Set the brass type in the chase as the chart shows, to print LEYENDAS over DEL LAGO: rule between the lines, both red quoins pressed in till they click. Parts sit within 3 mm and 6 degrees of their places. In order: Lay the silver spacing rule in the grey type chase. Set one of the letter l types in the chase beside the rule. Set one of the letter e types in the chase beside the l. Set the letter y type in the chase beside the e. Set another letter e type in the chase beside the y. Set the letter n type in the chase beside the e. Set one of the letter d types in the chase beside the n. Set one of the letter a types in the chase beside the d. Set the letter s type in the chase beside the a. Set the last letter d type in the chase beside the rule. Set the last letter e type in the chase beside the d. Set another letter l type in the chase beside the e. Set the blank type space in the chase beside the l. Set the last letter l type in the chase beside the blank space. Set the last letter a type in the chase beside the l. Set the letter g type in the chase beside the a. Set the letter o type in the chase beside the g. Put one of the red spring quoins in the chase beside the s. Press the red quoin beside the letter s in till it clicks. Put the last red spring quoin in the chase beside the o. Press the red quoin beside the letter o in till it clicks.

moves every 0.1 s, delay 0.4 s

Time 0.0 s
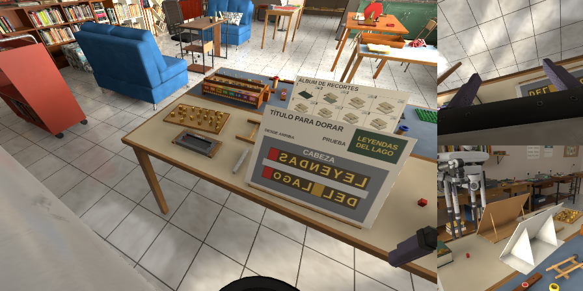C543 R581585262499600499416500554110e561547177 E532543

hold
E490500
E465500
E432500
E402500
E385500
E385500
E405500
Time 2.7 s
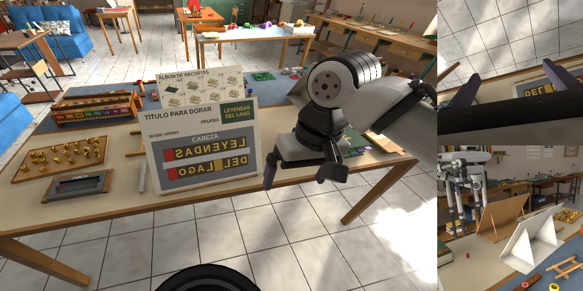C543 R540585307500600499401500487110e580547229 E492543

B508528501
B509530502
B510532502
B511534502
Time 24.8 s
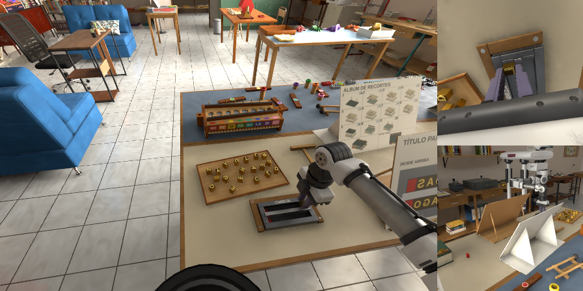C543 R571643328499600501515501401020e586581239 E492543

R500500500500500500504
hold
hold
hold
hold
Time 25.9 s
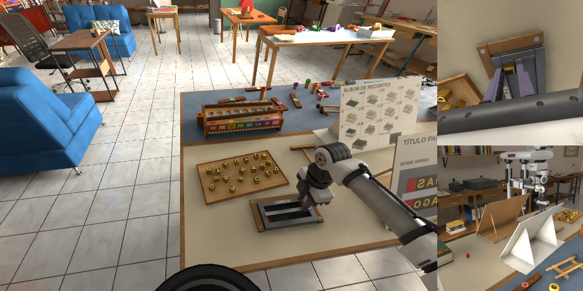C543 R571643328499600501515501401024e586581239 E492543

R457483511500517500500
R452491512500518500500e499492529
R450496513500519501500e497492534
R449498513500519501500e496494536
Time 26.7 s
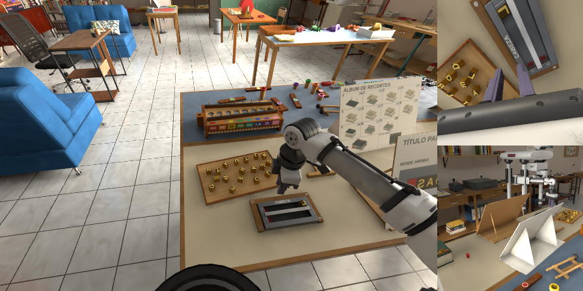C543 R547629334500600501481501402024e586572253 E492543

R459509510500515500500e488502536
R470514507500510500500e490504527
R482518504500505501500
R492518502
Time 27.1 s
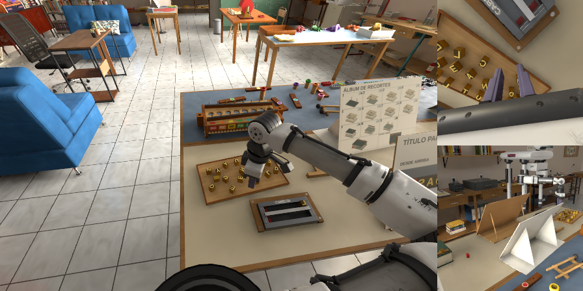C543 R526629340500600500455500411024e582569270 E492543

R497514500
R500508500
hold
hold
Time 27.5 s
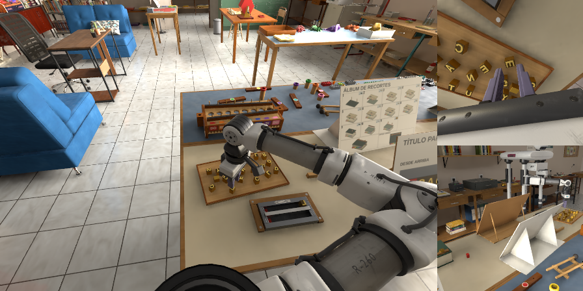C543 R513635343500600500441500419024e578571282 E492543

hold
R501505501500499499500
R501511503500498499500
R501513503
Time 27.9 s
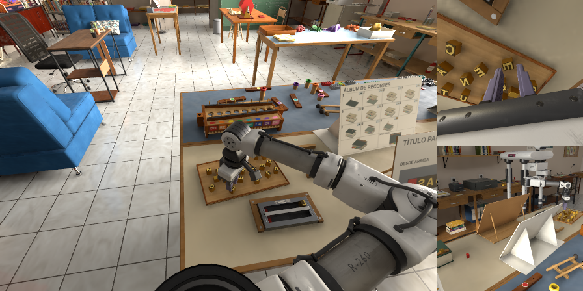C543 R512639343499600500441500419024e578574283 E492543

R500511501
R500506500
hold
hold
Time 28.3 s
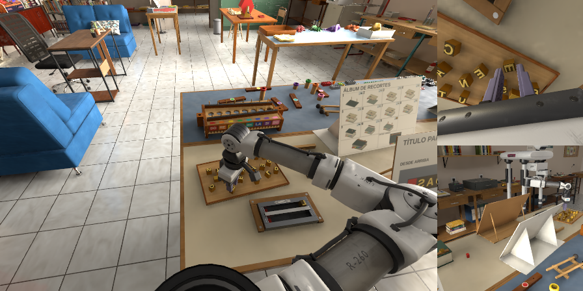C543 R512642344500600500443500418024e578575284 E492543

hold
R500500499500500500476
hold
hold
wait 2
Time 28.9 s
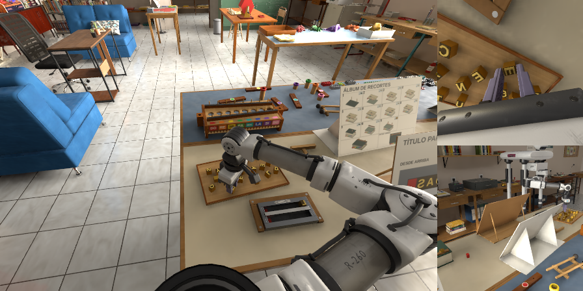C543 R512644344500600500443500418024e578576284 E492543

hold
R500495501
R500485501
R502477500500499500500e501486497
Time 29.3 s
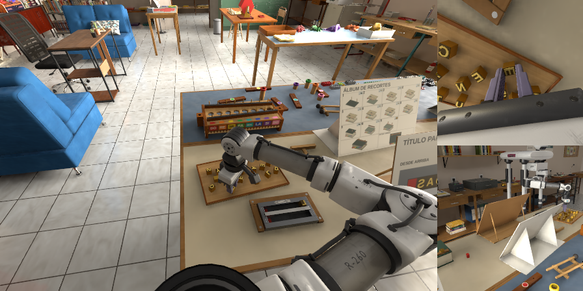C543 R512644344500600500443500418020e578576284 E492543

R506473498500498500500e502483493
R516474496500495500500
R529480492500489500500
R539486489500484500500
R545492487500481500500
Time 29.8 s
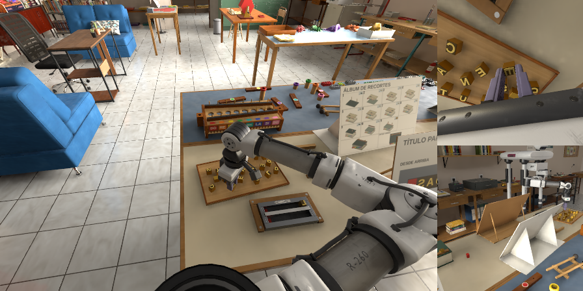C543 R512639344500600500443500418020e578574283 E492543

R548496486500480500500e510501459
R548499486500480499500e508500460
R548500486500481499500e506503462
R548501486499481499500e505507464
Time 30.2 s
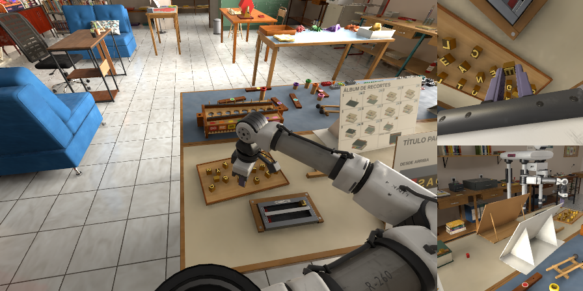C543 R523630340500600500456500410020e582570273 E492543

R547503487499481500500e503506467
R544505488500481500500e501506472
R537509489500485499500e500505478
R529512492500491499500
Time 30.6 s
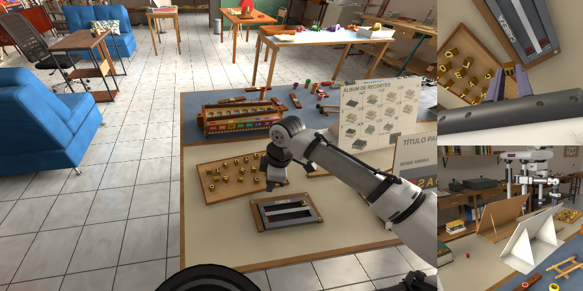C543 R543629334500600501484500401020e585572255 E492543

R518514495500495499500
R508515498
R501512499
hold
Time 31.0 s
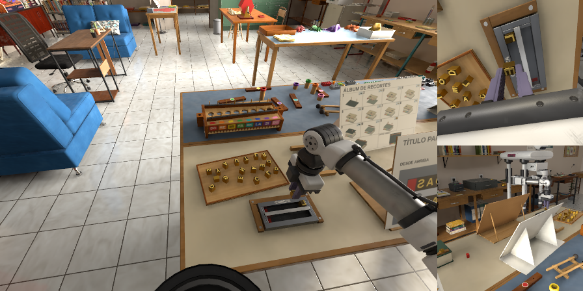C543 R562631329499600500510500400020e586574243 E492543

hold
hold
R500502501
R500506501500500501500
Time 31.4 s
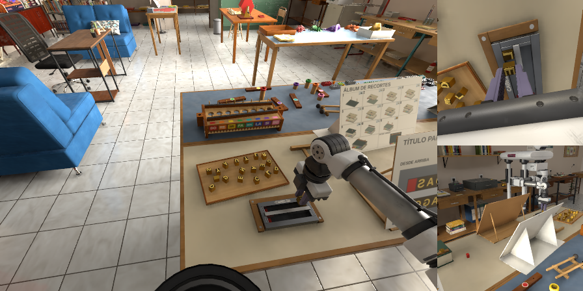C543 R566637327500600500514500401020e586577240 E492543

R500510499
R500511498
R500510499
R501508500
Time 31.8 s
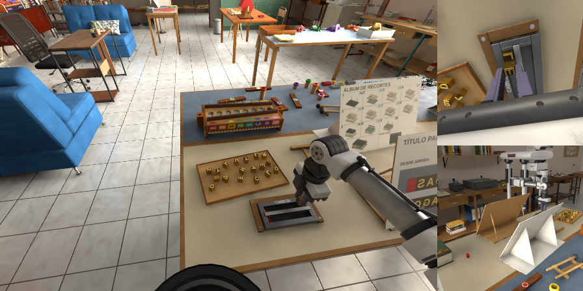C543 R567638327500600500514500401020e586578240 E492543

R501505500
R501503500
hold
hold
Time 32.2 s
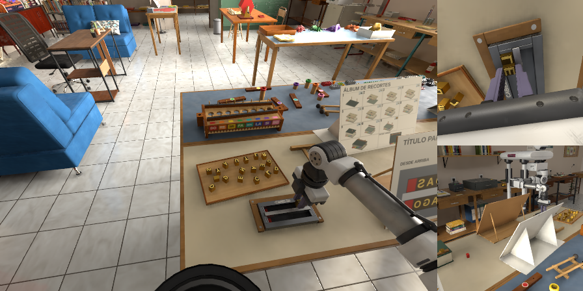C543 R567642327499600500514500401020e586580240 E492543

hold
R500500500500500500510
R500500500500500500504
hold
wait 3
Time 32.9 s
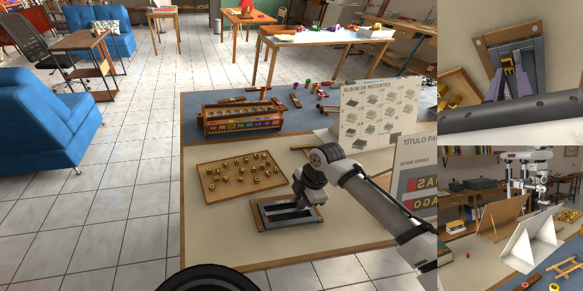C543 R567643327499600500514500401020e586581240 E492543

hold
hold
R500491501
R498481501e501488501
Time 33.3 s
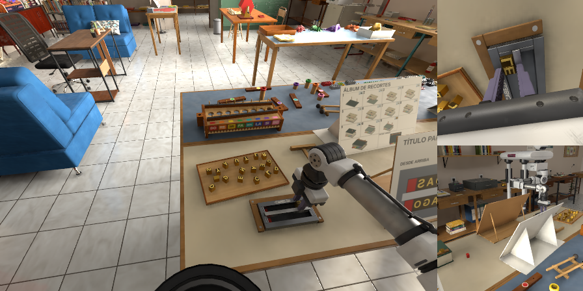C543 R567643327499600500514500401024e586581240 E492543

R490474505500499500500
R480472511
R468477517500497500500e500488526
R458484522500496500500e498489537
R453491525500496500500e496491543
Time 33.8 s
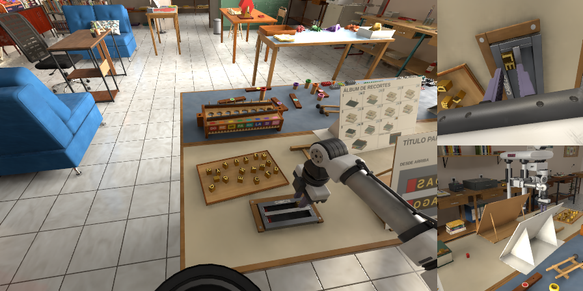C543 R566639327499600500514500401024e586580240 E492543

R451495525500496500500
R451498525500496500500
R451500525500496500500
R451501526500496501500e485498548
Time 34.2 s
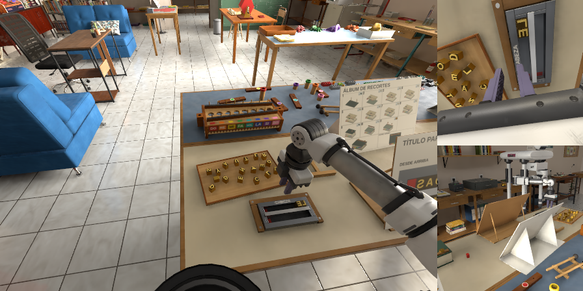C543 R552630335500600500519500402024e586574251 E492543

R451501525500496501500e482496547
R452501525501496500500
R452502525501496500500
R455506523500496500500
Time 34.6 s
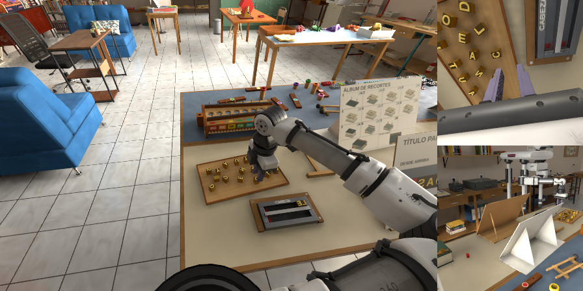C543 R531629347500600500525500403024e582572271 E492543

R461510520500497500500e477504535
R472515514e483506524
R483518509e490506513
R493517504e496508506
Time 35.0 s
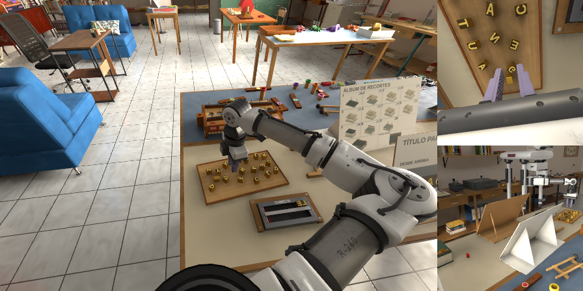C543 R511630358500600500530500405024e574572291 E492543

R498514501e501508500
R500507500
R500504499500499500500
R500500500
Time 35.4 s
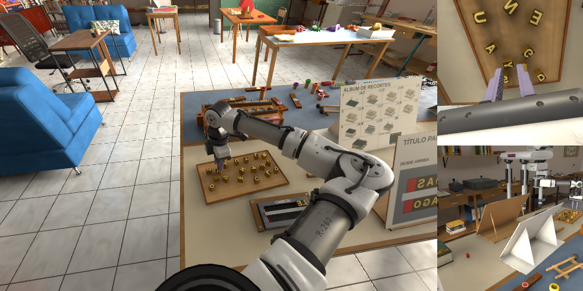C543 R500635363500600499532499405024e566573303 E492543

hold
R501501500
R501505502501502500500
R502510503501503500500
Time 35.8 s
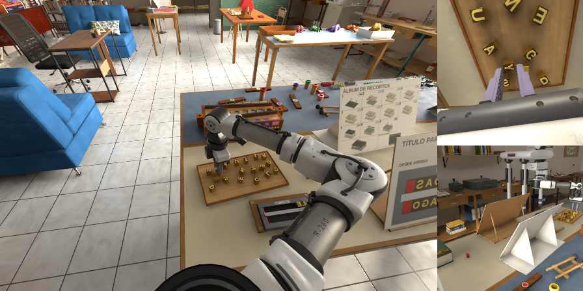C543 R500640363500600500532500405024e566578303 E492543

R502512502
R501510501
R500506500
hold
hold
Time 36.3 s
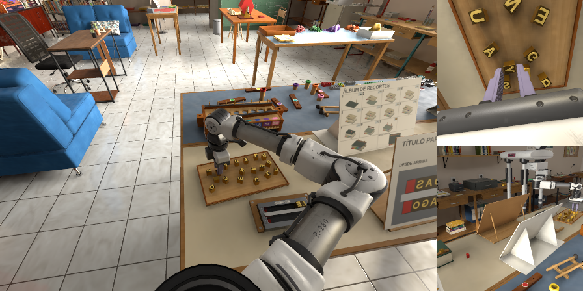C543 R501642364500600500531500405024e566579303 E492543

R500498500
R500492500
R501489501
R503490501
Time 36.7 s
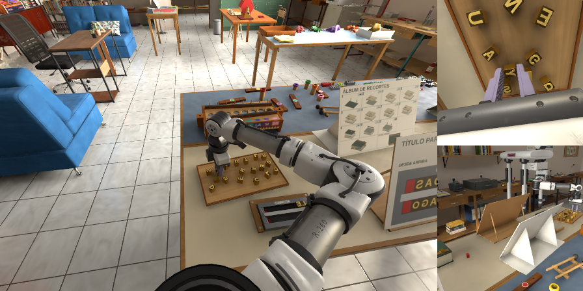C543 R501644364500600501530501405024e566580303 E492543

hold
R501498501499500500500
hold
hold
